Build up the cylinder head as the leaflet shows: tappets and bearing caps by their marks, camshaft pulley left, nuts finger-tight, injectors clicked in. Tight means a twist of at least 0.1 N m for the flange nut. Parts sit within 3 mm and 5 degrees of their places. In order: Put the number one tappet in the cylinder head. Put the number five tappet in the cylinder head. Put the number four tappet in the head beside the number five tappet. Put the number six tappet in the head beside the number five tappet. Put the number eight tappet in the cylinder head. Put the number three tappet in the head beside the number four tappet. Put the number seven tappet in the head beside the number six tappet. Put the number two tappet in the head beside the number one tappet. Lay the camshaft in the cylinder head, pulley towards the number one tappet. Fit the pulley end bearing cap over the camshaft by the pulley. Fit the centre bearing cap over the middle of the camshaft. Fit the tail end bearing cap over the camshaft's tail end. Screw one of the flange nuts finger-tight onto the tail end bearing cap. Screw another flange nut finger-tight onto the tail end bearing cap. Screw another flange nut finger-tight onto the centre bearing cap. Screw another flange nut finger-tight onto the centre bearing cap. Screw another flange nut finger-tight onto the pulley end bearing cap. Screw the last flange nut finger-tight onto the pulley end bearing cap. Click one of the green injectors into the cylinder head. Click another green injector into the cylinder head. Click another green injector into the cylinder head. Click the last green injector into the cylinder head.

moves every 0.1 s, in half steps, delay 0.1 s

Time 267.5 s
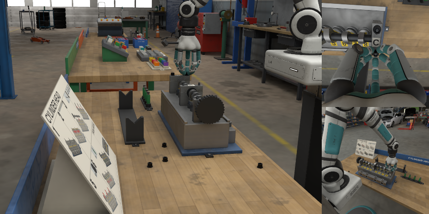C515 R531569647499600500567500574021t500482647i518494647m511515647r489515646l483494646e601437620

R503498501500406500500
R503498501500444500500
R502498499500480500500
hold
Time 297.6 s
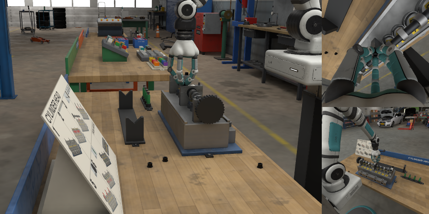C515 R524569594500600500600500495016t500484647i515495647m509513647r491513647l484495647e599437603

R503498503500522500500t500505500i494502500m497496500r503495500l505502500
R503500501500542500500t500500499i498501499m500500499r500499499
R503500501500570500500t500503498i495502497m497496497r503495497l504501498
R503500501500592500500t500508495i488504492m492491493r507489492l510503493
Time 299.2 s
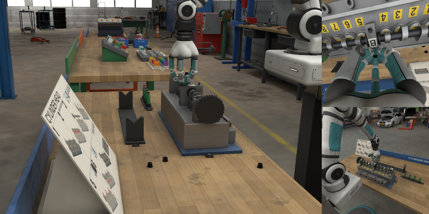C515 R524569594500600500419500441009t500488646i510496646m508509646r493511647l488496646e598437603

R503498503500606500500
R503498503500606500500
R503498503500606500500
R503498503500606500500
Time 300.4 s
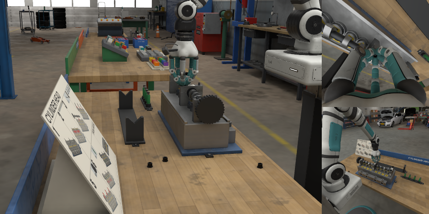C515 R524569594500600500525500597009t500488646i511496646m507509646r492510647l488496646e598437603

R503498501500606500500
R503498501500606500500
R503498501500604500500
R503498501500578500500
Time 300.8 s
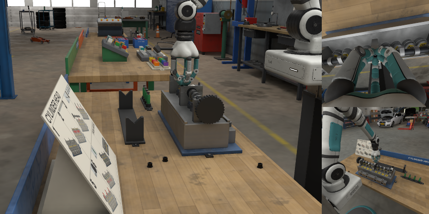C515 R524569594500600500581500559009t500488646i511496646m507509646r492510647l488496646e598437603

R503498501500536500500m486487489r512483487l516507489
hold
hold
R503498501500504500500t500508496i489506493m490491493r509488492l511505493
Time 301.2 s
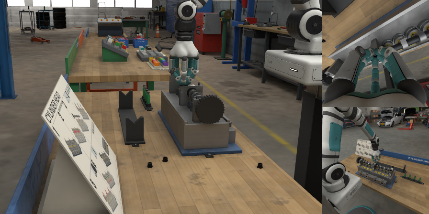C515 R524569594500600500596500528009t500488646i511496646m507510646r492510647l488496646e598437603

Rt500502499i497502498m497497498r503496498l503501498
R503496501498498501500t500499500i501500500m500500499r499500500l499500500
R503496501498486501500m500501500
R503496501500458500500t500499499m500501499r499500499
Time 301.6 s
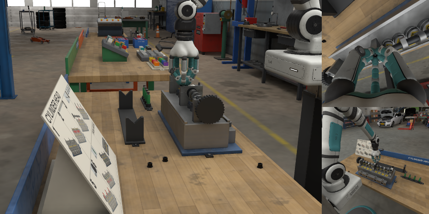C515 R524569594500600500596500528012t500486647i512496647m508511647r491511647l486495646e598437603

R503494501500428500500i500500499r500501499l500500499
R503494501500408500500t500497499i503499499m502503499r498503499l497499499
R503494501500400500500t500497500i503498499l496499500
R501496502500396500500t500497500i503498499l497499500
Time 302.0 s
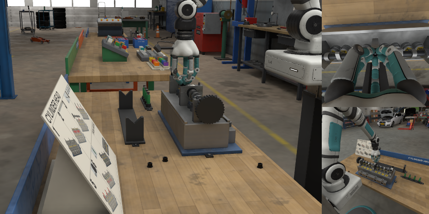C515 R524568594500600500567500574015t500484646i515495647m509512646r490513646l485495645e599437603

R501498502500394500500t500499501m501501501l500500501
R501500502500394500500i502500500l501500500
R503498501500396500500m501501500l500500501
R503498501500396500500m500501500
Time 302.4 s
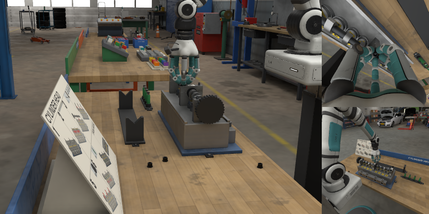C515 R524568594500600500495500600020t500482647i517494646m510514647r489514646l484494646e599437603

R501498502498394501500
R501500502498394501500t500499500i500500501
R501498504500394500500
R503498503500394500500
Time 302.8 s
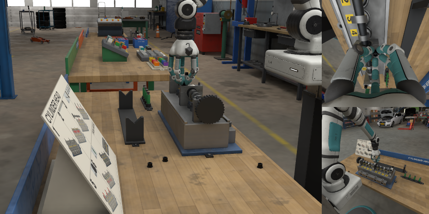C515 R524568594500600500426500568020t500482647i518494647m510515646r489514646l483494647e599437603

R503498501500394500500
R501498502500396500500
R501498502500396500500
R501498502500394500500
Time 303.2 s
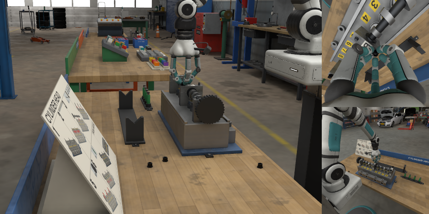C515 R524568594500600500400500496021t500481647i518494647m510515646r489514646l483494647e599437603

R503500501500394500500
R503500501500394500500
R503498501500394500500
R501498502500394500500
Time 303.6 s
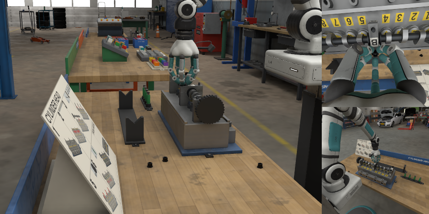C515 R524568594500600500432500426021t500481647i518494647m510515646r489514646l483494647e599437603

R501498502501396502500
R503498501500396500500
R503498501500394500500
R501498502500394500500
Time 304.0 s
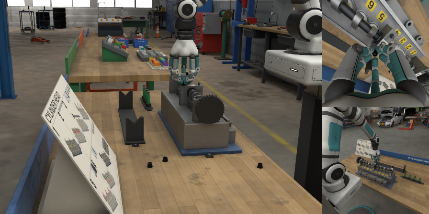C515 R524568594500600500494500400021t500481647i518494647m510515646r489514646l483494647e599437603

R501498504500394500500
R503498503500394500500
R503498501500396500500
R503498501498396501500
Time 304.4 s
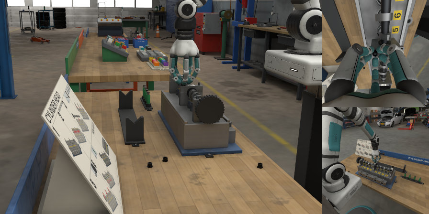C515 R524568594500600500573500432021t500481647i518494647m510515646r489514646l483494647e599437603

R501500502498394501500
R501500502500414500500
R501498502500454500500
hold
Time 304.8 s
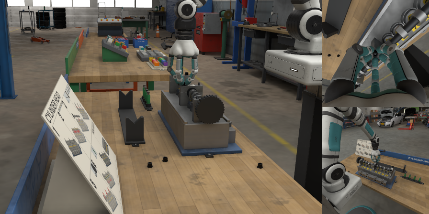C515 R524568594500600500599500488021t500481647i518494647m510515646r489514646l483494647e599437603

hold
hold
R503502501500498500500t500504500i496501500m499498501r502498501l503501500
R503504501t500506500i495502500m498496501r503497501l505502500
R503504501i494502500m497496500r503496500l505502500
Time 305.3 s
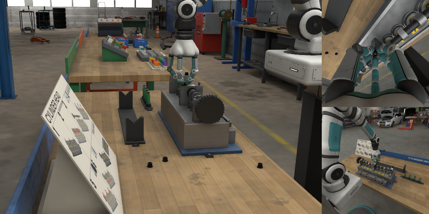C515 R524568594500600500600500495020t500482647i517494647m510515647r489514647l483494647e599437603

R501502502501506502500t500506499i494502499m496495499r504495499l506502499
R503500501500522500500t500501499i499500499m496495499r504495499l506502499
R503498501500542500500t500502499i496501498m499497499r502498499l503501499
R503500503500570500500t500507496i489504494m495492494r505493495l509503495
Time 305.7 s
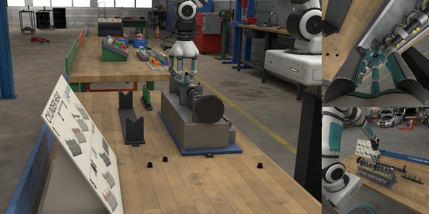C515 R524569594500600500600500491011t500487647i513496648m508512648r492511647l487496647e598437603

R503500503500594500500t500512494i484506491m492488491r507489492l514504491
R503498503500604500500m491488491r507489492l514504491
R503498503500606500500t500513493i482507489m490487490r509487490l517504489
R503498503500606500500t500514492i481507488m490485489r510486489l518504488
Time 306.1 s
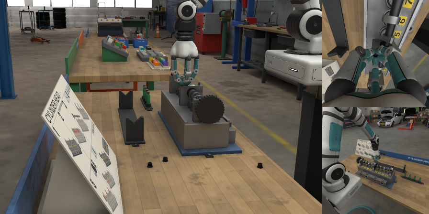C515 R524569594500600500580500440009t500487647i512495647m507510647r493510647l489497647e598437603

R503498501500606500500i481507487
R503498501500606500500t500513492
R503498501500604500500m491484488
R503498501498604501500
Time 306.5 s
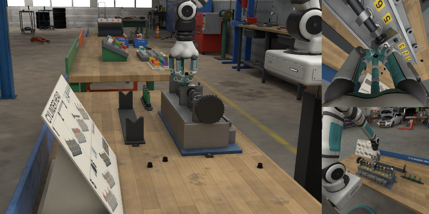C515 R524569594500600500504500400008t500488647i512496647m506511647r493509646l489497647e598437603

R503498501498606501500
R503498501500606500500
R503498501500606500500
R503498501500606500500
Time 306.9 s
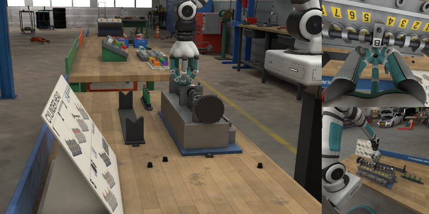C515 R524569594500600500433500426008t500488646i512496647m506511646r493509646l489497646e598437603

R503498501500606500500
R503498501498606501500i481507488m492483489l518503488
R503498501498606501500
R503498501500606500500
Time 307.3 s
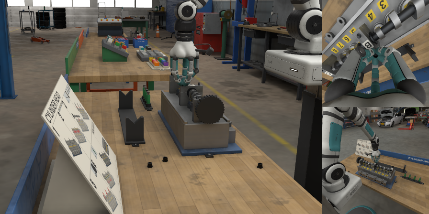C515 R524569594500600500400500496008t500488646i512496647m506511646r493509646l489497646e598437603

R503498501500606500500
R503498501500606500500
R501498502500606500500
R500498500500606500500i483511487l517502489
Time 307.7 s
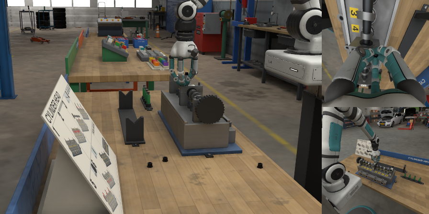C515 R524569594500600500426500567008t500488646i511494647m507511647r493509646l490497646e598437603

R501498502500606500500
R501498502500606500500
R501498502500606500500i484513488
R501498502501606502500
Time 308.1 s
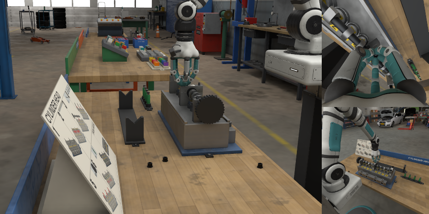C515 R524570594501600500486500599008t500488646i511493646m507511647r493509646l490496646e598437603

R501498502501606502500
R501498504500606500500
R501498504498606501500i484514488m492482488r509486489
R501498504500604500500
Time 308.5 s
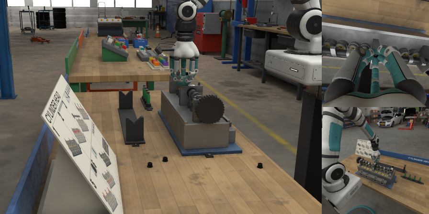C515 R524570594500600500560500580008t500488646i511494646m507511647r493509646l490496646e598437603

R503498503500578500500
R503498503500536500500
Ri485515488
Rt500511494i487515490m493483490r509487491l515502491
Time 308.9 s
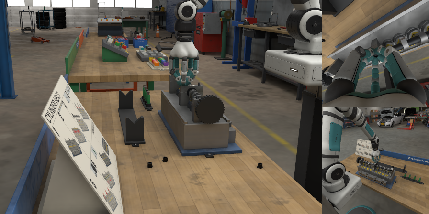C515 R524570594500600500596500529008t500488646i511494647m507511647r493509646l490496646e598437603

R503498503500500500500t500512493i484513489m492483489r509487490l516502490
R503498503500502500500t500506497i492506495m496491495r505493496l508501496
R503498503500504500500t500500499i499500500m500499500r500500499l500501500
R503498503500500500500t500499500i501500500m501500500r500501500l499500500
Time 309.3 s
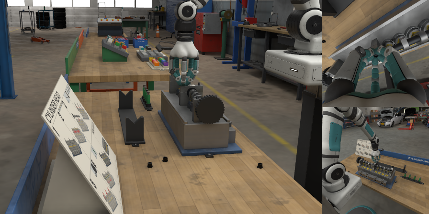C515 R524570594500600500596500527009t500488646i511494647m507511647r493509646l490496646e598437603

R501496504500492500500m501501500
R501496504500470500500t500500499i501500499r500500499l500500499
R501494502498440501500t500499499i501500499m501501499r499501499l499500499
R503494501500416500500t500496499i504499499m503503499r498503499l497499499
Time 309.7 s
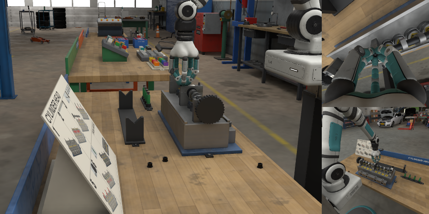C515 R524569594500600501594500535013t500486647i513493647m508512647r491511647l487495647e598437603

R503496501500402500500m503503499r498504499l496499499
R501498502500396500500i503499500m502502500r498503500
R501498504500394500500i502500501r499501501
R501498502500394500500t500500501i501501501r500501501l499500501
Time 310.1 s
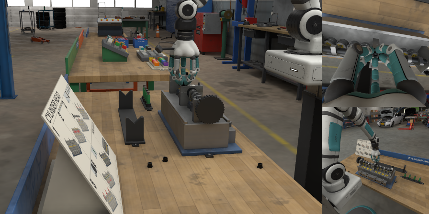C515 R524569594500600500550500587020t500482646i516492646m510515646r489514645l484494646e599437603

R503498501500396500500i501502500
R503498501500396500500
R503498501500394500500
R501498502500394500500
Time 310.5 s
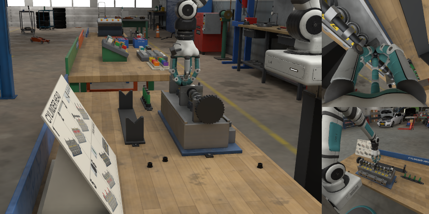C515 R524569594500600500484500599021t500482647i517494647m511515646r489515646l483494647e599437603

R501498502500394500500
R501498502500396500500
R503498501500396500500
R503500503500394500500
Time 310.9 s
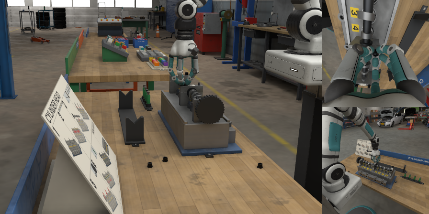C515 R524568594500600500414500551021t500482647i517494646m511515646r489515646l483494647e599437603

R503500503500394500500
R501498502500394500500
R501498502500394500500
R501498502500396500500
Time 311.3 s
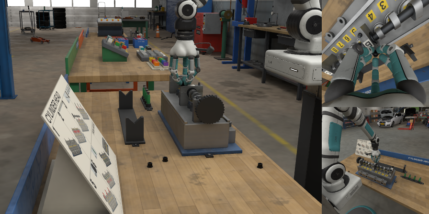C515 R524568594500600500403500475021t500482647i517494646m511515646r489515646l483494647e599437603

R503498501500396500500
R503498501500394500500
R503498501501394502500
R501498502501394502500
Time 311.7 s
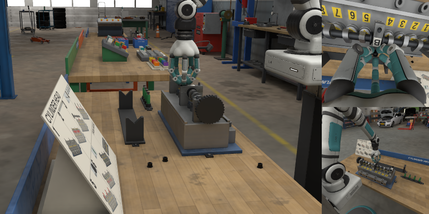C515 R524568594500600500449500414021t500482647i517494646m511515646r489515646l483494647e599437603

R501498502500394500500
R501500502500396500500
R503500501500396500500
R503498501500394500500
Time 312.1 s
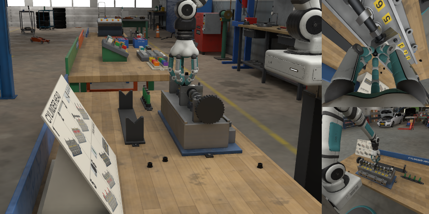C515 R524568594500600500515500401021t500482647i517494646m511515646r489515646l483494647e599437603

R503498501500394500500
R501498504500408500500
R501498504500446500500
hold
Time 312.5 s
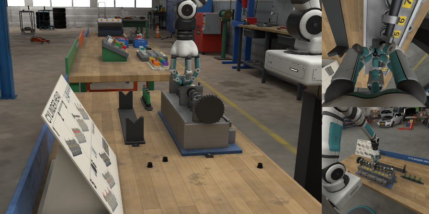C515 R524569594500600500584500445021t500482647i517494646m511515646r489515646l483494647e599437603

R503498501
hold
hold
R501502502500498500500t500501500l501500500
R501504502500496500500t500505500i497501500m498497500r502497500l504501500
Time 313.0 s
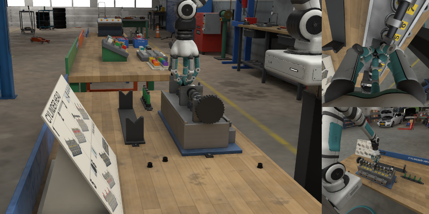C515 R524568594500600500588500452021t500482647i517494646m511515646r489515646l483494647e599437603

R503504501500500500500t500506500i496501500m498496500l505502500
R503502501501506502500t500506500m497496500r503497500l505502500
R503500501499522503500i495502500m497496500r503496500l505502500
R503498501498542501500t500500499i496502500m497496500l501500499
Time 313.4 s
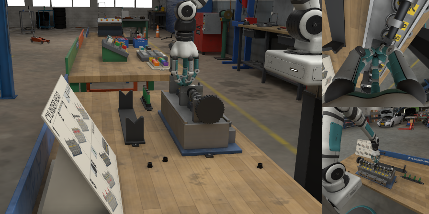C515 R524569594500600500588500452014t500487647i515495647m509513647r491513646l486495647e598437603

R503500503499570498500i497501500m500500499r500499500
R503500501499594498500t500509495i492503495m494493494r505493495l510503494
R503500501500604500500t500515492i485506489m490487489r510487489l519506489
R503500501500606500500t500519489i479508484m486482485r513482484l524507484
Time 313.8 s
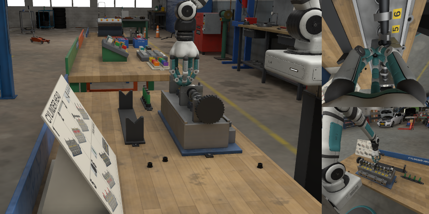C515 R524569594500600500555500416011t500487647i512495647m508511646r492511647l487496647e598437603

R503498501500606500500r512482486l523506485
R503498501500608500500i480507486
R503498501500608500500t500516491m487481486l521506486
R503498501500606500500
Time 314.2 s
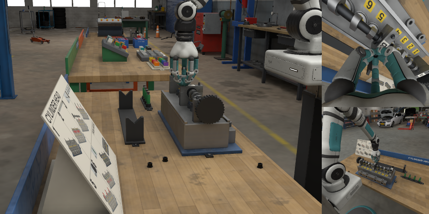C515 R524570594500600500489500401009t500489646i511496646m507511646r493510646l489497646e598437603

R502498499500606500500
R502498499498606501500
R502498499498606501500
R502498499500608500500t500516490i480509485m488480485l521504486
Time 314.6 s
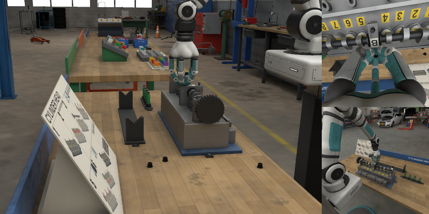C515 R524570594500600501422500438008t500489647i511495646m507511646r493510646l489497646e598437603

R502498499500608500500
R500498500498608501500i480511485r508481487l522499487
R501498502499606503500i481510486m484484486r507480487l523495487
R501498502501598502500m483487486r505479487l524492486
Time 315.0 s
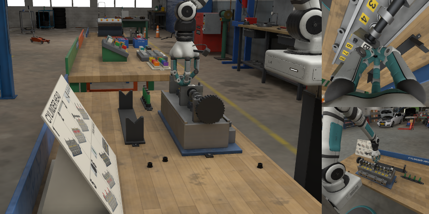C515 R524570594501600500402501522008t500489646i510494645m510507646r497512645l488503646e598437603

R503498501500586500500t500512493i489511491m486493491r500484492l518489491
R501498502500560500500m485492490r500483491l520488490
R501498502500528500500t500514492i486513489m483491489r500480490l523489488
Rt500516491i485513488m481490487r501477487l520505487
